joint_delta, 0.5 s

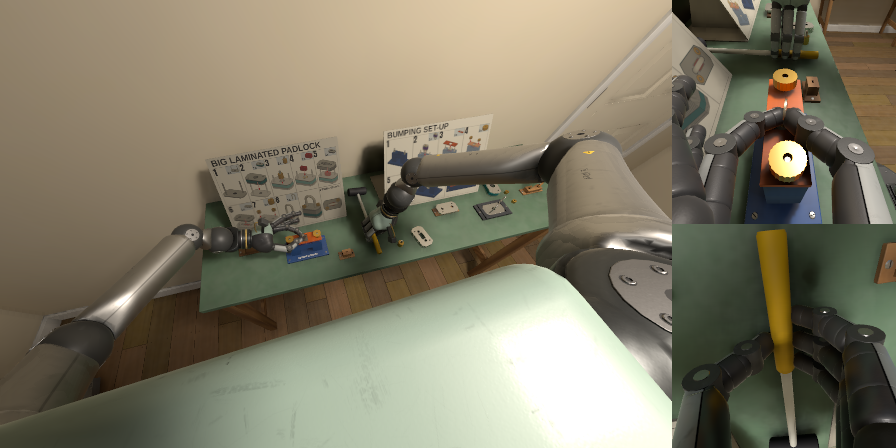R joints 72 55 -108 100 -50 -10 43, 466 -265 874, 6 18 -98, 4 98 18, 12, tips 0 -16 144, 23 13 147, 0 13 146, -23 14 146. L joints 34 34 -55 77 -53 28 104, 485 -2 952, -6 -95 -30, -100 8 -4, 0, tips 0 8 144, 23 -77 145, 0 -5 146, -23 -78 145. Torso joints 887. Base. Head -16 58. Camera 120 -20 1599, 50 -15 -85, -28 -96 0

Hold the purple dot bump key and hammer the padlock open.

R450594506433666753364488t500521490i500487495m500489496r500489496 L501499499497499501499500t500480488i500500501m500529481r500501500 B500500500 E501500
